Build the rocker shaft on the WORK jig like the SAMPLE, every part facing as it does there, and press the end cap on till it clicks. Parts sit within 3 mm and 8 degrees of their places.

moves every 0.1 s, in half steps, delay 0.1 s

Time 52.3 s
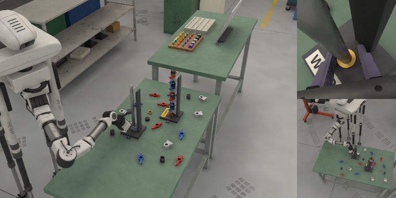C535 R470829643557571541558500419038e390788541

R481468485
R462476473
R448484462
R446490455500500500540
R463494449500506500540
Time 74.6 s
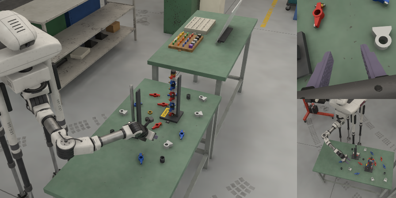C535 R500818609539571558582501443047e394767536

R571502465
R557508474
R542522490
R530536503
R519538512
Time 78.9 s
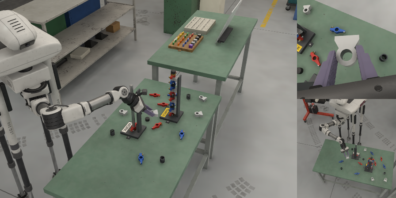C535 R497769603569571515522500402033e388723536

R448410544500540500500e525482523
R440422556500538500500e541488532
R437430562500536500500e554496542
R436440569501532501500e563498550
R436450575500530500500e563486561
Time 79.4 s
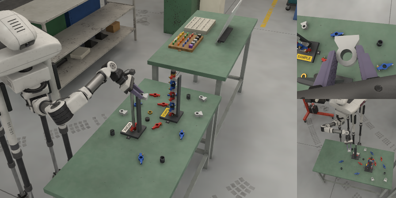C535 R484748615570571493490500401033e395720542

R441466579500524500500e555472567
R451482580499518501500e546464568
R462500576
R472510569500504503500
R481514553
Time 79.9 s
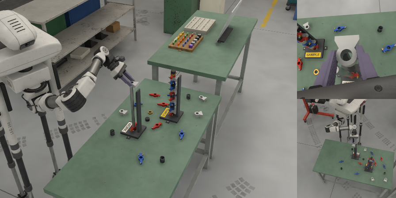C535 R471742634568571481474499403033e408714558

R487510537
R494506519
hold
R500500500
hold
hold
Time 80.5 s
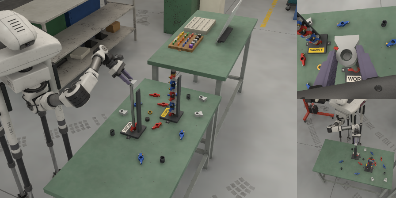C535 R469744641567571481474499404033e412712564

R506504503
R510510501499502499500
R510514501
R504514501
R500516500
R500524500
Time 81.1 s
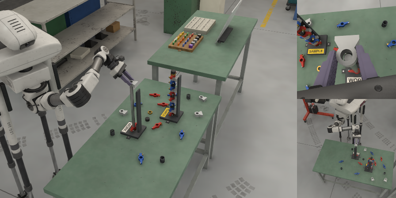C535 R470746641568571480473499404033e413712565

R500544500
R499566501
R500592500
R500610500
R499622499
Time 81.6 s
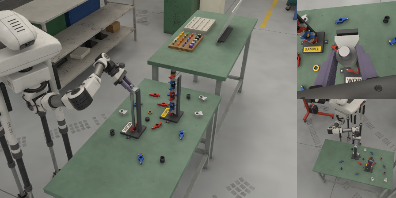C535 R470759641568571480473499404033e415717564

R500622500
R499622501
R499622501
R499622499
R500620500503500500500
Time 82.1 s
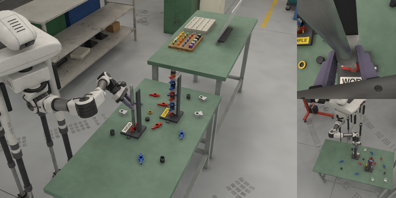C535 R470790641568571480473499404033e420731565

R500614500
R500606500
R499584501
R499560501
R500534500
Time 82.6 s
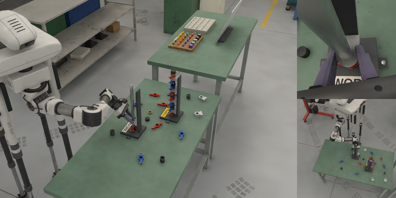C535 R470817641568571481473500404032e424747567

R500518500500500500510
R500508500500500500508
hold
hold
hold
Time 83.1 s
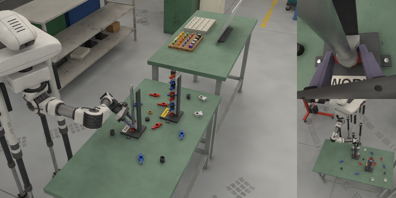C535 R470822642568571481473500404042e425750568

hold
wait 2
R496486502
R490474502
R472470507
R455476510
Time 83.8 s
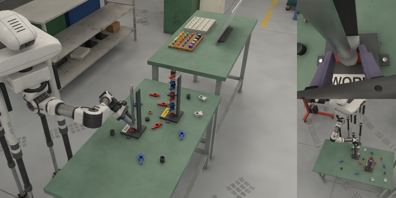C535 R468819642568571481473500404040e424749567

R440484515
R438490511499502501504e508498515
R450494492500508503500e501498501
R469492466502516507500e489498479
R490492434505524510500e473498453
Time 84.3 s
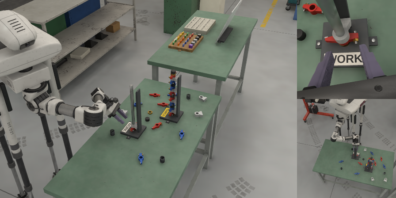C535 R455816642566572479470500405044e425748569

R502492415505530513500
R512490402505534513500
R517492399506538514500
R522494400508538512500
R525496403507538510500
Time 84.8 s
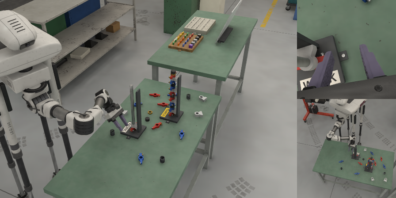C535 R457813620550580466445500417044e416747554

R530498408507538510500
R538498412507540510500
R544502418507540507500
R549504423506538505500
R560506430507538504500
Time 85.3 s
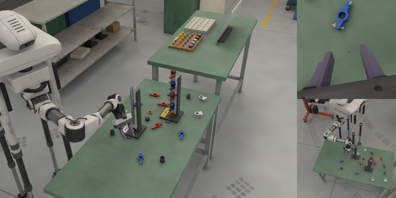C535 R466813598531585458420499440044e407749544

R567508437506540503500
R570514445504540501500
R569514452501540501500
R562512459499540499500
R551510468494540497500
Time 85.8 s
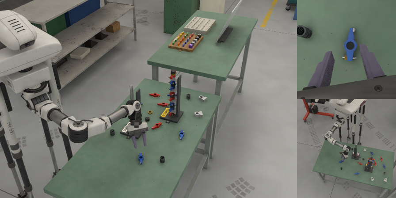C535 R482816583513588453404499471044e410752547

R535510477491538498500
R522508485489538498500e537482545
R508506494486536498500
R499502501482536499500
R486504509482534502500
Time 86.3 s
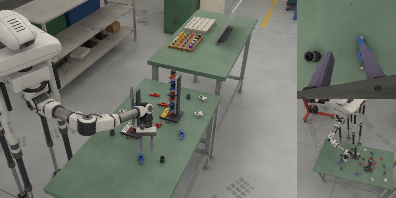C535 R489818579497583444400499504044e419751558

R478502512480532504500
R472502515480528504500
R472508512483524503500
R476524502486518503500
R480538492492510503500
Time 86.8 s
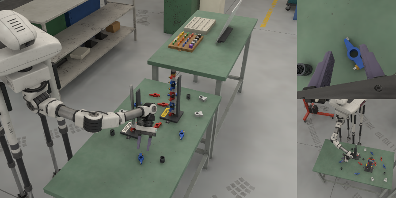C535 R483820582480572434404499528044e424755567

R487540488496504502500
R491532486
R497518492
hold
hold
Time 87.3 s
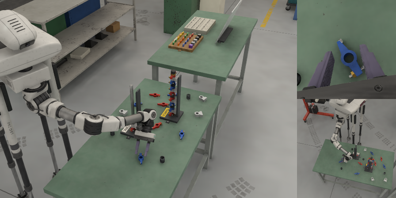C535 R480827579477570432405499531044e424759568

hold
hold
hold
R500500497
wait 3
R499506499500498500500
R497514497500496500500e499492499
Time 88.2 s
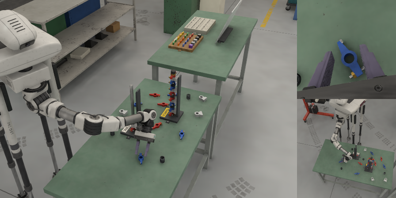C535 R480827579477570433405499531044e424759567

R498520496500496500500e501490501
R500520497e504490504
R500522500e503496506
R500514500500500500460e502494504
R500510500500500500460e503488508
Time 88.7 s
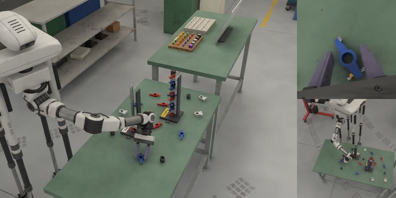C535 R480832578479570432404499529044e424758568

R500508500500500500460e502492504
Re502488504
R499504501500500500467
R500502500
hold
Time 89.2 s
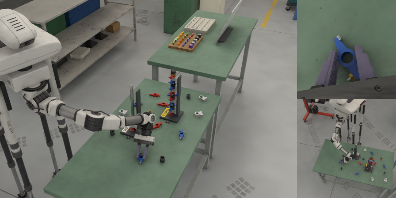C535 R480833578479570432404499529029e425755569

hold
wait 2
R500486500e500476500
R500466500e503456500
R501440496500496500500e498438496
R501428490500492500500e493428490
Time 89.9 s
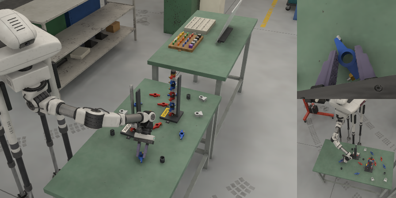C535 R480829578479570432404499529029e426752570

R503424476500484500500e482422478
R506428464500474500500e472428466
R506428462500466500500e464432459
R506428467500460500500e459430459
R504426481500458500500e456438459
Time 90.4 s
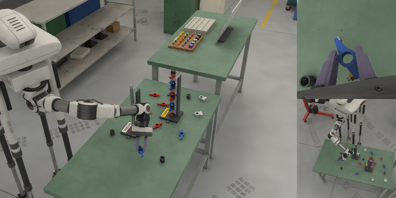C535 R481811571493570429400499509029e420734563

R500426494499458501500e455444464
R496426507499460501500
R495426520500460500500
R491424533500460500500e458462472
R490424546500458500500e462478470
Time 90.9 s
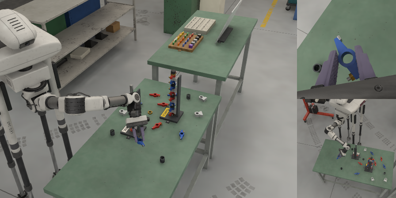C535 R481792572519571432404499473029e409719555

R488426557500458500500e468488473
R487424567500458500500e476500475
R483424577500460500500e482494487
R482426581500460500500e489484498
R483430583500460500500e496496499
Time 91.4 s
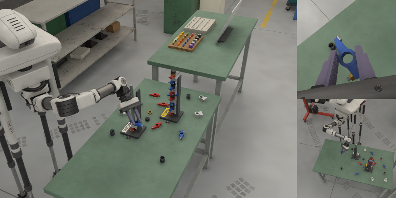C535 R477773588542571443420500441029e402716549

R485436578500458500500e497504494
R487446570500458500500
R487448564500458500500
R487454559500460500500e490500490
R488458551500460500500e498526485
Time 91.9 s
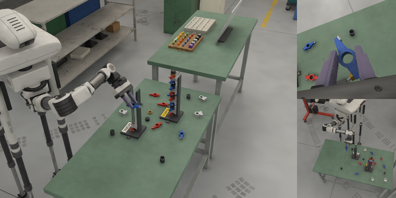C535 R474758607559571462446499416029e400713548

R490464546500458500500e498536479
R492466541500458500500e489522479
R490470537500458500500e484514479
R491472533500460500500
R493476529500460500500
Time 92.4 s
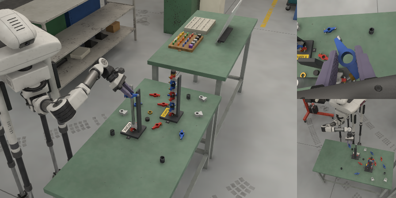C535 R471749617569571485479499402029e398718544

R494478527500458500500
R494480524500458500500
R494482521500458500500
R494484519500458500500e482526478
R494486516500458500500e479522478
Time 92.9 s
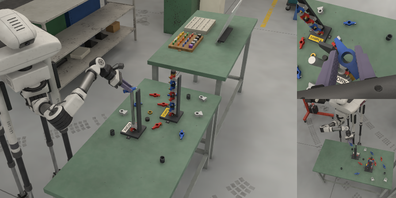C535 R470744624570571510515499401029e394724539

R495486514501460501500e485528481
R493488513501460501500e492536485
R495490512500458500500
R495492512500458500500
R498496523500460500500
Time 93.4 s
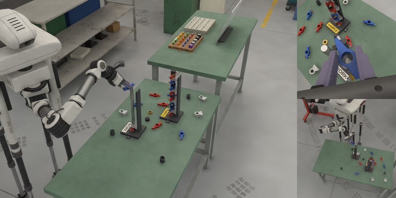C535 R468741627561571534549500413029e391732534

R501502534501466499500
R506508552501474499500
R509514560500484500500
R509514555500492500500
R507512539
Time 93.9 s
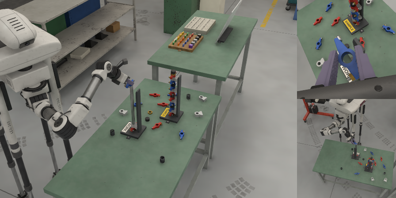C535 R469743638551571548568500427029e397738538

R504506520
R502502507
hold
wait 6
R503504506
R503510508
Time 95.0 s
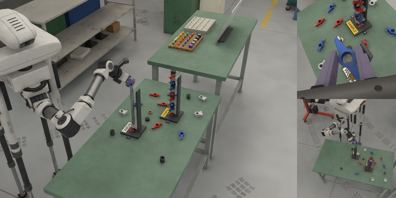C535 R470744642551571548568500427029e401737540

R503514508
R500514503
R499516501
R500522500
R500540500
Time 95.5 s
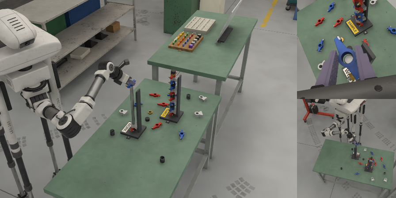C535 R470747643551571548568500427029e401738540

R500562500
R500586500
R500604500
R499612501
R499614501e488572492
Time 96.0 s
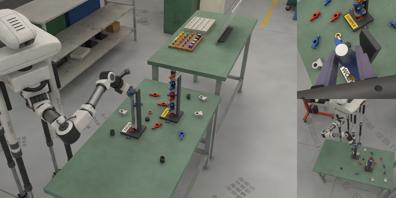C535 R470764643552571548568500427029e400747538

R499612501
R500614500
R500612500
R500612500
R499608501
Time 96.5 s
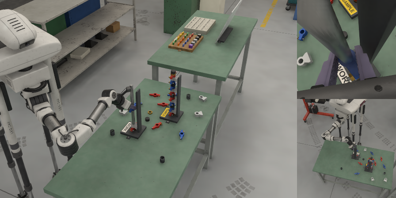C535 R470793644551571549568500427029e396765537

R499602501
R499582501
R499558501
R499532501
R501516501499500501510
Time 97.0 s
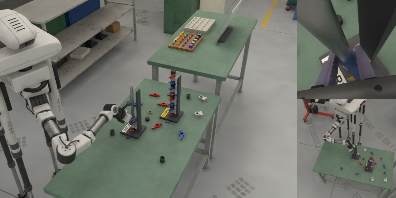C535 R470815644552570549568500427029e392778538

R501506501500498500508
hold
R499500501
R500500500
hold
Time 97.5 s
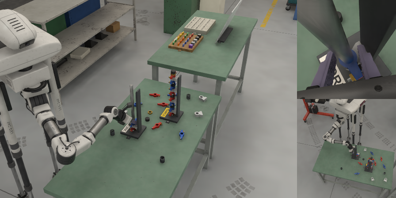C535 R470817644551570549569500428037e392779539

hold
hold
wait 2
R497486497
R493472493
R479468481
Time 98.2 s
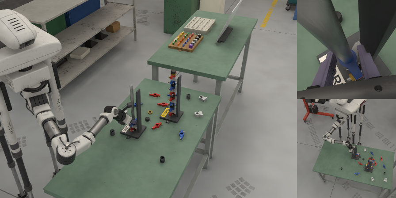C535 R470817644551571549569500428037e392779538

R466476469500502500505
R456486456
R453492451
R471498452499504501500
R495502452500510500500e463490484
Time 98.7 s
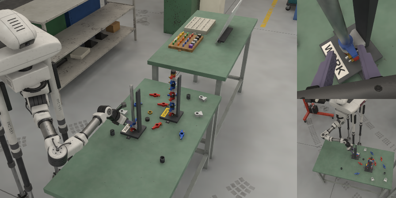C535 R462811636552570549568500427042e382776532

R526508448500518500500
R550512434500526500500
R569514422501534501500
R579512412500540500500
R581512406500542500500
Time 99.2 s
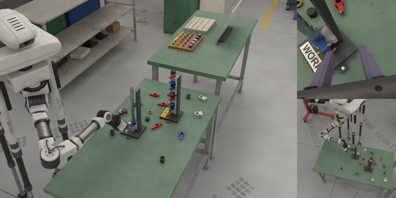C535 R469813621559571539555501416042e375777529

R583510405500542500500
R583508405500542500500e520506511
R584504406499542499500
R581504406499542499500
R579504409500540500500
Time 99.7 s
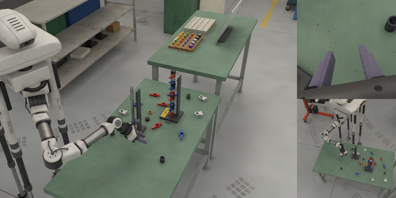C535 R489816597569571516521501402042e379780532

R570504418500536500500
R562504432499530499500
R549516453499522499500
R541528470500514500500
R531534487
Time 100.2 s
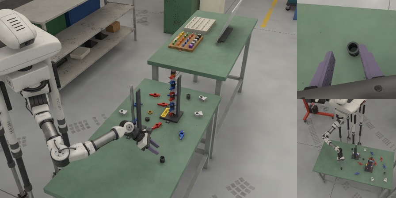C535 R506818578570571495493500400042e387781536

R521530495
R510518498
hold
R500500500
hold
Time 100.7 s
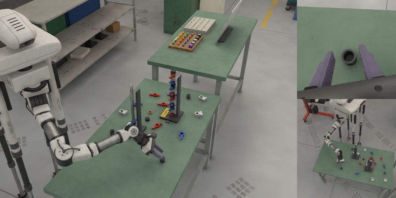C535 R511824576570571494491500400042e389783539

hold
R506508500
R511518500
R511530500
R507536501e505508507
R500534500
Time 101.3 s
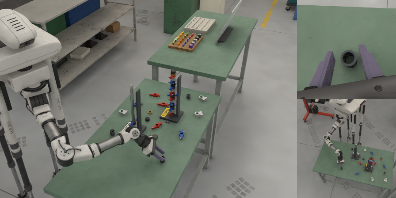C535 R513828576570571494491500400042e390784540

R500526500499500499460
R499516499500500500460
R500508500500500500460
R500502500500502500465
hold
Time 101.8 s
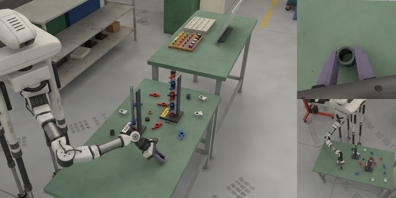C535 R513833576570571493491500400027e390786541

R500502500500500500500
hold
hold
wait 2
R500486500
R500470500
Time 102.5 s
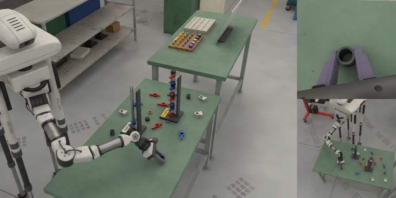C535 R512833576570571493490500400027e390786541

R499446501
R495432506
R485426516500498500500
R474426531500496500500
R464422545500494500500
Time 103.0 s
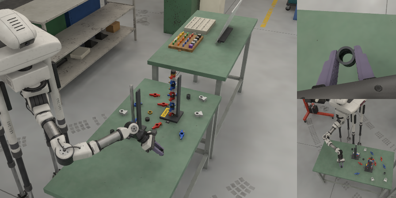C535 R510818578570571494491500400027e391781538

R458414554500492500500
R454412556500490500500e502454486
R453410557500488500500
R451410556501486501500
R453410557501484501500
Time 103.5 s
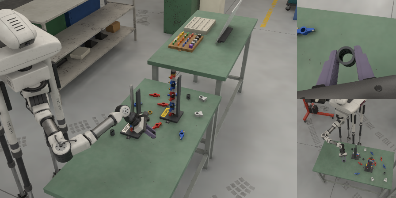C535 R500796592571571499499500400027e390771535

R453412557500482500500
R453412560500480500500
R453410560500478500500
R454410558500476500500
R453410557500472500500
